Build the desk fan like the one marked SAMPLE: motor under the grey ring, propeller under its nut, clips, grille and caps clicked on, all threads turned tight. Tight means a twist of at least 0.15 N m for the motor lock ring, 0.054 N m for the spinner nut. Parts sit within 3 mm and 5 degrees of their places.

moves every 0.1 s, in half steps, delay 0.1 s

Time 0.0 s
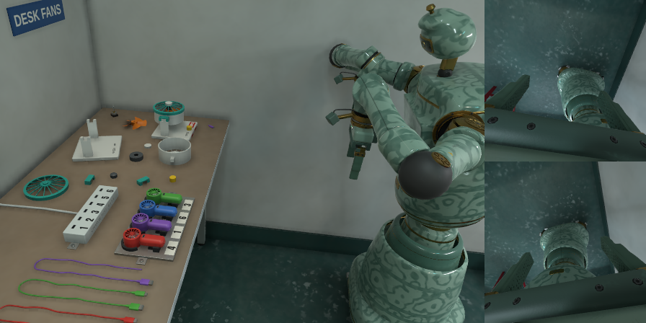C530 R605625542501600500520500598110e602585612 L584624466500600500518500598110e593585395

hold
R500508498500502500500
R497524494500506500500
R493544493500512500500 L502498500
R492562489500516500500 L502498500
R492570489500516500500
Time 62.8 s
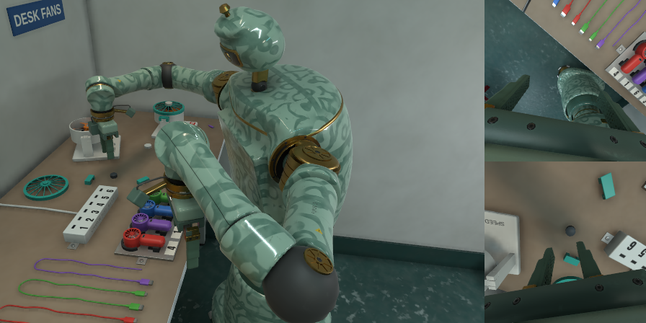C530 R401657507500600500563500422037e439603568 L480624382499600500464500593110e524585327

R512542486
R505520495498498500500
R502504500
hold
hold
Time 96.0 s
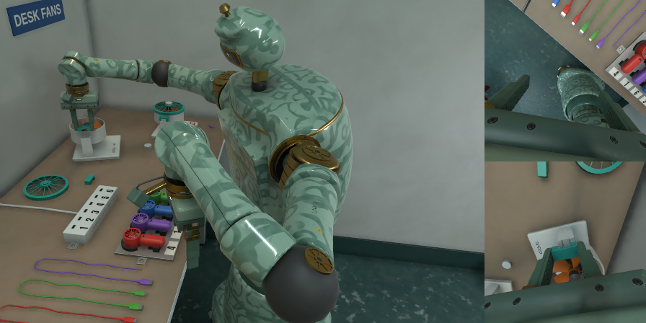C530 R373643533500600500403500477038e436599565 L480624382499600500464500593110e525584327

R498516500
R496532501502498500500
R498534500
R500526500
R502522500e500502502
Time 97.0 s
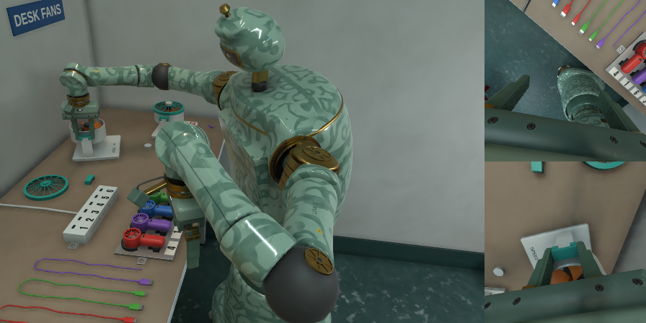C530 R372651533500600501403500476038e436602565 L480624382499600500464500593110e524585327

hold
R500508500
R500514500
R500520500
R500524500
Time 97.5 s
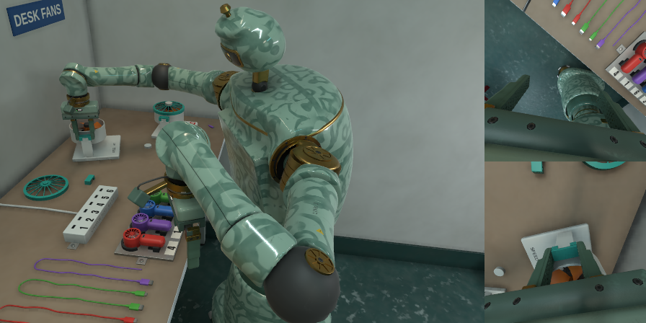C530 R372652533500600500403500476038e436602565 L480624382499600500464499593110e524585327

R500528500
R500530500
hold
hold
hold
R500512500
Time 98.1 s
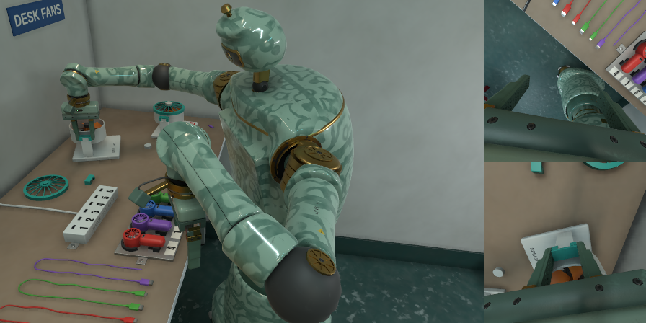C530 R373652534500600500403500476038e436602565 L480624382499600500464499593110e524585327

R500498500
R500496500
hold
R502496500
hold
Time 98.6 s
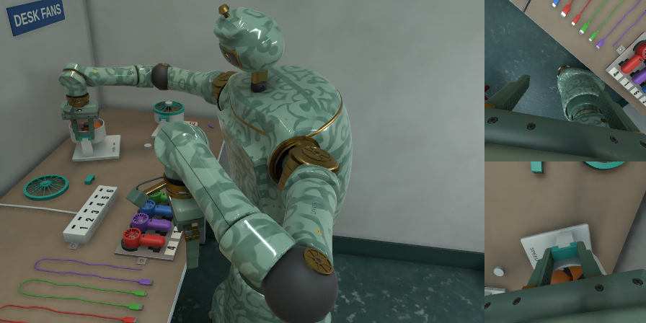C530 R372652533501600500403501476038e436602565 L480624382499600500464500593110e524585327

hold
R502496500500500500514
hold
hold
hold
R500488500
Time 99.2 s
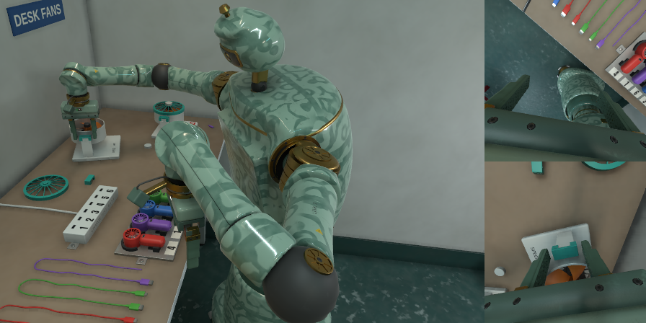C530 R373651533501600500403501476052e436602565 L480624382499600500464500593110e524585327

R502466500500498500500
R507458485500482500500
R515472459500458500500
R523500433500434500500
R530524416500416500500
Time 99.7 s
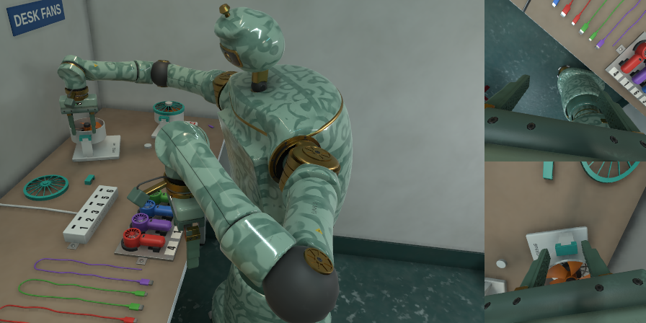C530 R374645528501600500410501456052e435599563 L480624382499600500464500593110e524585327

R533542407500406502500
R535552407498406500500
R530550416498416500500
R526544429498428500500
R521538444498442500500
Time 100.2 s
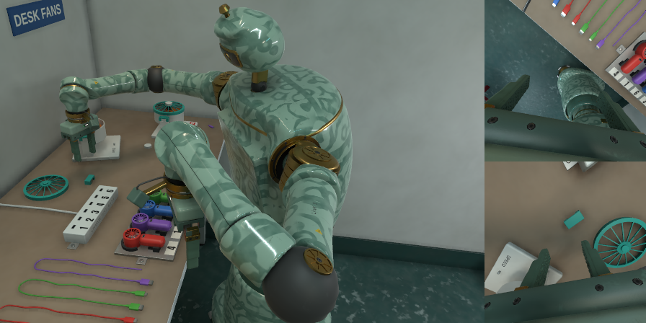C530 R382656504500600500470500405052e431604556 L480624382499600500464500593110e524585327

R516528461500460500500
R510516476500476500500
hold
hold
hold
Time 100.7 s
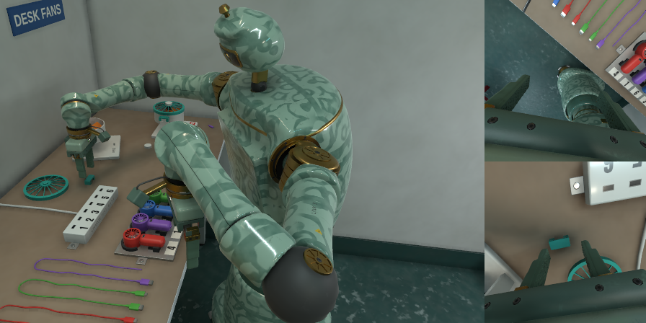C530 R385662497500600500496500400052e429606553 L480624382499600500464500593110e524585327

hold
R499516508
R498532514
R498538514
R500532510
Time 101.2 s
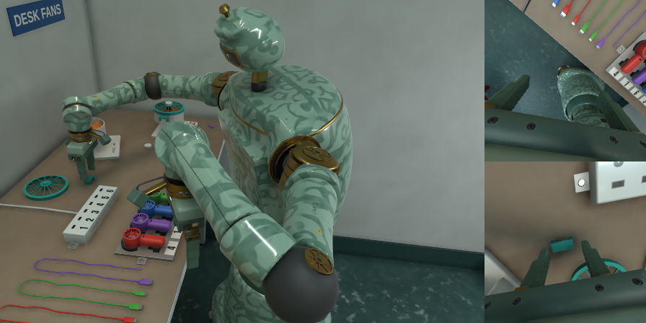C530 R385667499500600500496500400052e430608554 L480624382499600500464500593110e524585327

R501528506
R501522504
R500512500
R500502500
hold
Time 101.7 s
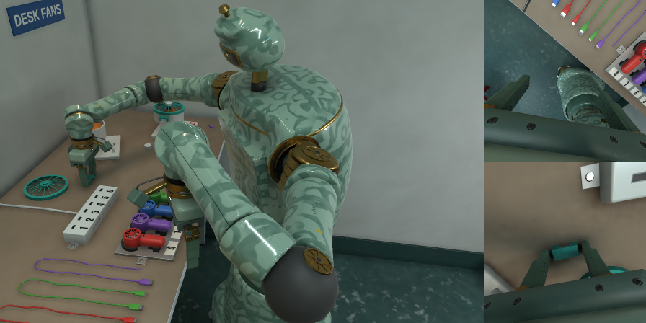C530 R385672500500600500496500400052e431610554 L480624382499600500464500593110e524585327

R500500500500500500477
hold
hold
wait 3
R502478502
R500454502
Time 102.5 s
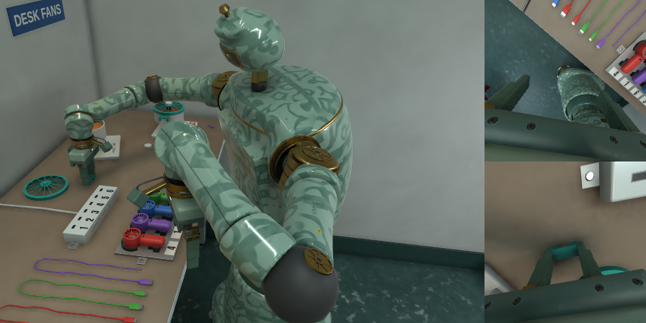C530 R385672500500600500496500400038e431609554 L480624382499600500464500593110e524585327

R498426511500494500500
R495410521500484500500
R491406540500470500500
R484410560500454500500
R477422579500440500500
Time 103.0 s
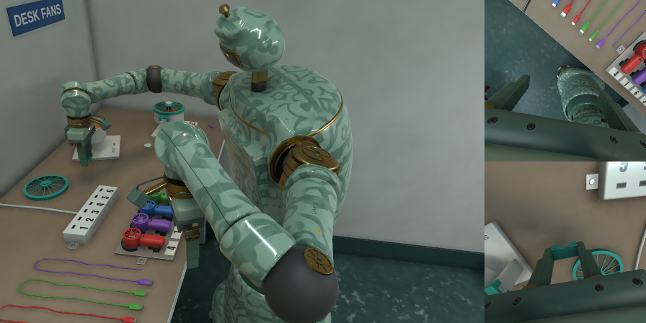C530 R383653504500600500508500400038e431601558 L480624382499600500464500593110e524585327

R475438590502432500500
R473454592502428502500
R473466594502426502500
R471478594502426500500
R472486596502424500500
